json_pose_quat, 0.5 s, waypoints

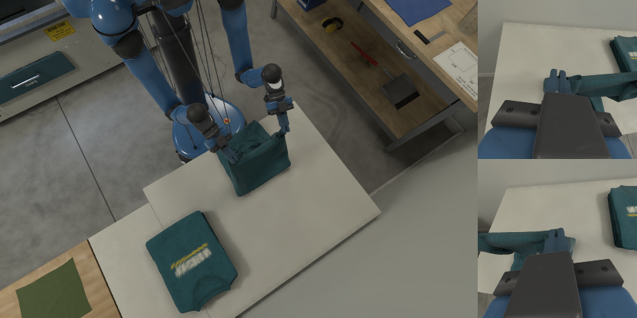R 597 -90 272, 83 18 -53, 21 -98 0, 4. L 598 155 273, 83 -17 -53, -20 -98 0, 4. Base. Camera 867 -230 1243, -26 16 -95, 52 85 0
{"right": {"position": [0.597, -0.090, 0.272], "rotation": [0.050, -0.871, -0.093, -0.480], "gripper": 0.004}, "left": {"position": [0.598, 0.155, 0.273], "rotation": [0.051, 0.870, -0.088, 0.482], "gripper": 0.004}, "base": [0.000, 0.000, 0.000]}

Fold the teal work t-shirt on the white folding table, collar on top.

{"right": {"position": [0.593, -0.089, 0.271], "rotation": [0.050, -0.869, -0.093, -0.483], "gripper": 0.000}, "left": {"position": [0.594, 0.155, 0.272], "rotation": [0.052, 0.869, -0.088, 0.484], "gripper": 0.000}}
